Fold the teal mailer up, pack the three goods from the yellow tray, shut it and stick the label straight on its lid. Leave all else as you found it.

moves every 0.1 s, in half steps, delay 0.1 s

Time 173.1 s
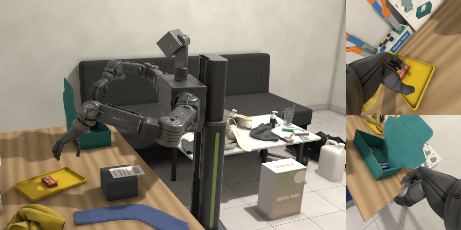C517 R406643758490599486437483424036t512515604i518563605m503563606r489564602l477566592e466621841 L405652596501600500594499533058t513496604i518426605m503426606r489425602l477426592e501623593

L430510431499444501500e417496535
L432508435497448503500
L450506454496462502500
hold
hold
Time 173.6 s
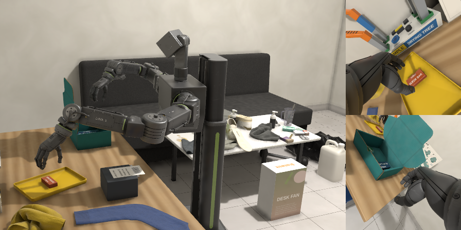C517 R406643758490599486437483424036t512515604i518563605m503563606r489564602l477566592e466621841 L392654583501600501579499562058t513496604i518426605m503426606r489425602l477426592e487622598

L499498499499496501500
hold
hold
Lt500496500i500503500m500503500r500503500l500502500
Lt500494500m500501499r500505500
Lt501479498i499511500m500505499
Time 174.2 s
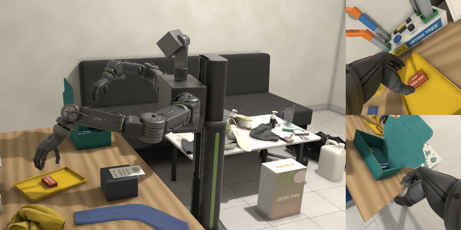C517 R406643758490599486437483424036t512515604i518563605m503563606r489564602l477566592e466621841 L392654583500600500577500564054t513494604i518428605m503427605r489427602l477428592e485622599

Lt500496500i500502500m500501500
L500502500t500503500m500502500
L499530501500498500500
L499560501m500501500
L500578503500496500500t500502500
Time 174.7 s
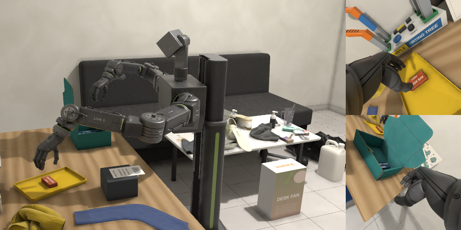C517 R406643758490599486437483424036t512515604i518563605m503563606r489564602l477566592e466621841 L391655583500600500577500564046t513489604i518431605m503430605r489430602l477428592e484622600

L500578503
L501566501
L501554501
L501534501
hold
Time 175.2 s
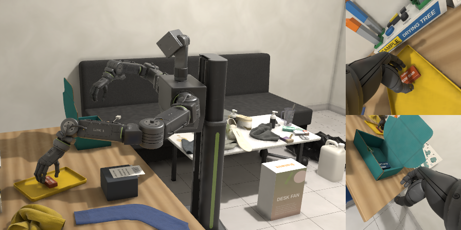C517 R406643758490599486437483424036t512515604i518563605m503563606r489564602l477566592e466621841 L391669583501600500576500566048t513491604i518430605m503430605r489430602l477428592e485628600

hold
hold
hold
Lt500497500i500503500m500503500r500503500l500503500
Lt500495500i500505500m500505500r500505500l500505500
Lt500495500i500505500r500505500l499505500
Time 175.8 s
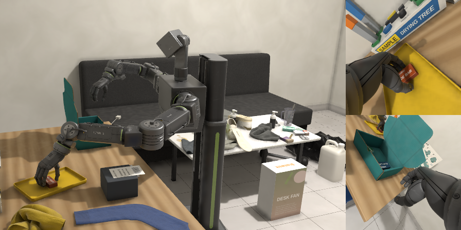C517 R406643758490599486437483424036t512515604i518563605m503563606r489564602l477566592e466621841 L391672583501600500576500566043t513489604i518433605m503433605r489432602l477431592e485629600

Lt500495500i500505500m500505500r500505500l499505500
Lt500496500i500505500m500505500r500505500l500505500
Lt500496500i500505500m500505500r500505500l500505500
Lt500496500i500505500m500505500r500505500l500505500
Li500505500m500504500r500505500l500505500
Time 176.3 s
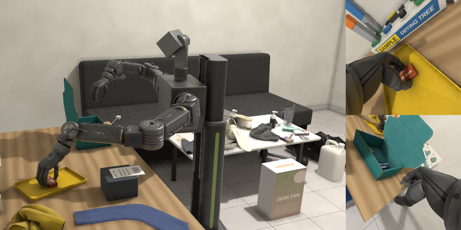C517 R406643758490599486437483424036t512515604i518563605m503563606r489564602l477566592e466621841 L391671583501600500576500566031t513483604i518440605m503440605r489440602l477438592e485629600

Lt500501500i499500500m500502500r500505500l500505500
Lt500496500i500502500m500499500
Lt500490498i500504499m500500499r500501500
Lt500487497i500506498m500502499r500502499
Lr501503499
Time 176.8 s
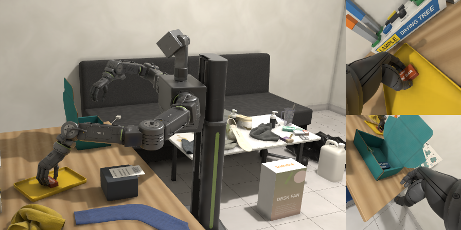C517 R406643758490599486437483424036t512515604i518563605m503563606r489564602l477566592e466621841 L391671583501600500576500566029t513482604i518441605m503441605r489443603l477444592e485629600

Lt500488498i500508499m500504500l500502500
L503496500i500508499
L503474500l500501500
L503448500
L501412501e494462500
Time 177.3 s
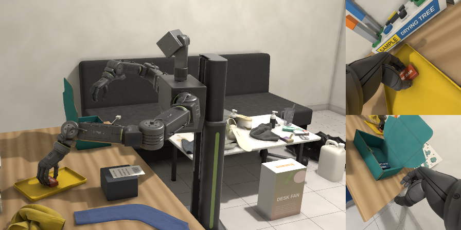C517 R406643758490599486437483424036t512515604i518563605m503563606r489564602l477566592e466621841 L391669583500600500576500566028t513482605i518442606m503442605r490443602l477446592e485628600

L501392501
L501408501
hold
hold
hold
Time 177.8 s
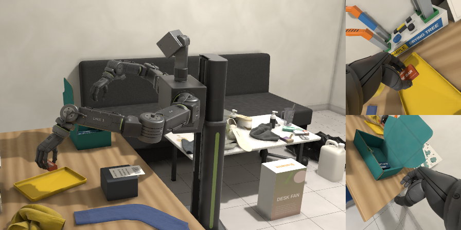C517 R406643758490599486437483424036t512515604i518563605m503563606r489564602l477566592e466621841 L391654583500600500576500566028t513483605i518442606m503442605r490443602l477446592e484622600

hold
hold
L524494521500516500500
L545490543500532500500
L564488560500546500500
L571486567500552500500
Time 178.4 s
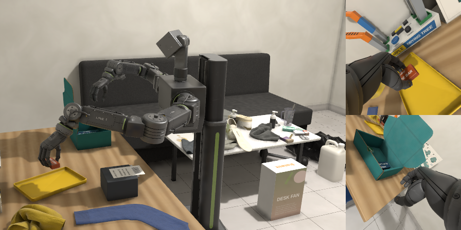C517 R406643758490599486437483424036t512515604i518563605m503563606r489564602l477566592e466621841 L396653588500600499583500555028t513483605i518442606m503442605r490443602l477446592e490622597

L573486571500554500500
L573488571501554499500
L573488571503554500500
L574488573503554500500
L574486573501554499500
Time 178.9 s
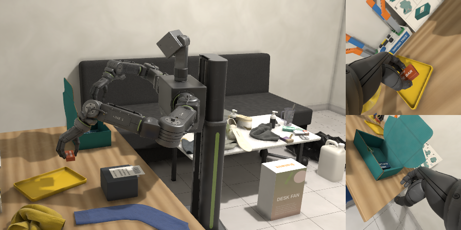C517 R406643758490599486437483424036t512515604i518563605m503563606r489564602l477566592e466621841 L408651600500600499597500526028t513483605i518442606m503442605r490443602l477446592e502623593

L574486573501554499500
L573488571501556499500
L573488571501556499500
L572486573501554499500
L570486574501554499500
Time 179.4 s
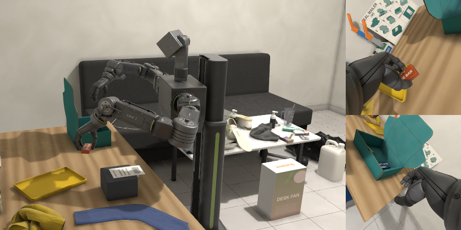C517 R406643758490599486437483424036t512515604i518563605m503563606r489564602l477566592e466621841 L423649616500600499599500486028t513483605i518442606m503442605r490443602l477446592e516623591

L558488582503554500500e527492500
L541490591503556500500e501494501
L515494605501556499500e465492503
L493496618501554499500
L478498629500554500500
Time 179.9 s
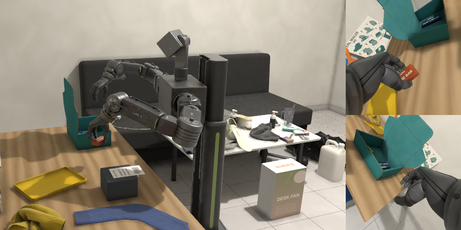C517 R406643758490599486437483424036t512515604i518563605m503563606r489564602l477566592e466621841 L430647634500600499587500451028t513483605i518442606m503442605r490443602l477446592e514622591

L471498633500554500500
L470498635501554501500
L469498633501554501500
L469498633503554500500m501503498r500502500
Re497500497 L467500635501552499500e379500553
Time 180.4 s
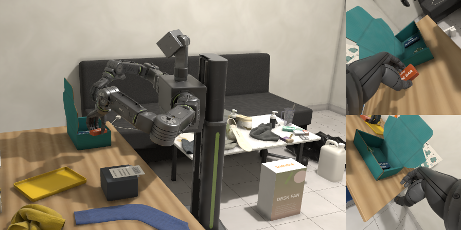C517 R406643758490599486437483424036t512515604i518563605m503563606r489564602l477566592e466621841 L424647657500600499567500426028t513483605i518442606m503442605r490443602l477446592e497622594

L461502632500546500500
L454506628501538501500
L443512623501526501500
L434522618
L433536598
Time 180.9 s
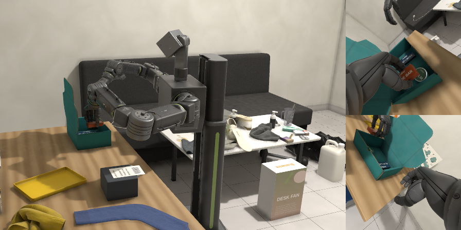C517 R406643758490599486437483424036t512515604i518563605m503563606r489564602l477566592e466621841 L413649685501600500543499410028t513483605i518442606m504442605r490443603l477446592e469623610

L437552573e438516563
Re499500499 L450570538
L458584511
L471582496
L482576490
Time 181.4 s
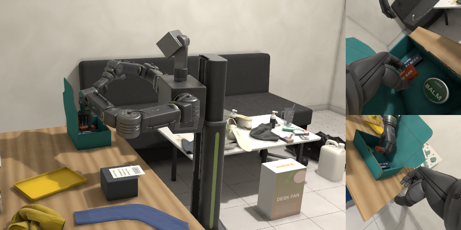C517 R406643758490599486437483424036t512515604i518563605m503563606r489564602l477566592e466621841 L403662694501600500542500409028t513483605i518442606m504442605r490443603l477446592e461627619

L491560492
L497550494
L500534497
hold
hold
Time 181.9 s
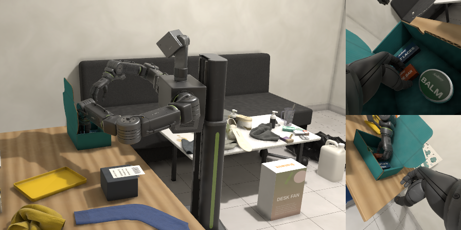C517 R406643758490599486437483424036t512515604i518563605m503563606r489564602l477566592e466621841 L401671693500600500543500410028t513483605i518442606m504442605r490443603l477446592e462632619

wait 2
Lt500493499i500503499m500501500r500502500
Lt501500500i500501500m500501500r500501500
Lt500501500i500499500m500499500r500499500l500499500
Lt500501500i500498500m500498500r500498500l500498500
Lt500502500i500498500m500497500r500497500l500497500
Lt500503500i500497500m500497500r500497500l500496500
Li500496500m500497500r500495500l500495500
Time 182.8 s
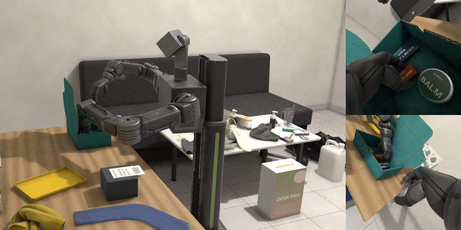C517 R406643758490599486437483424036t512515604i518563605m503563606r489564602l477566592e466621841 L401672693500600500543500410034t514486605i518439606m504439605r489440603l477442592e462632619

Lt499501500i500496500r500495499l500491500
Lm500498500
Lt499499500i500499500
L504488498
L504470498
